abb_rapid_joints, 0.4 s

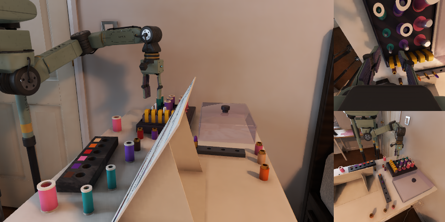R joints -79 110 84 98 -110 -93 -95, 672 233 141, 1 0 -100, 96 -26 0, 47. Torso joints 591. Base. Camera 925 -797 377, -18 94 -28, 98 18 -1
MoveAbsJ [-79.4,109.7,83.8,98.0,-110.0,-92.9,-95.0], vmax, fine, tool0;
g_MoveTo 46.8;
Set_torso [591.1];
Set_base [0.0,0.0,0.0];

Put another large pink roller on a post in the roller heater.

MoveAbsJ [-88.4,108.3,79.6,119.2,-111.5,-89.8,-109.0], vmax, fine, tool0;
g_MoveTo 57.7;
Set_torso [589.8];
Set_base [0.2,-0.1,0.0];
